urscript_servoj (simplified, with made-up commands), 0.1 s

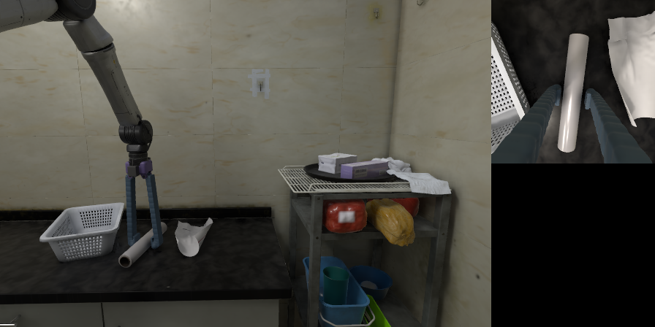R joints 56 55 92 1 32 -2, 471 -637 33, 2 -1 -100, -81 -59 0, 61. Torso joints 208. Camera -461 -223 489, 69 -71 -17, -72 -69 -1
servoj([0.9693, 0.9553, 1.6064, 0.0108, 0.5582, -0.0404])
rq_move(173)
set_torso([0.208])

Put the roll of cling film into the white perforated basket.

servoj([0.9707, 0.9525, 1.6139, 0.0150, 0.5426, -0.0453])
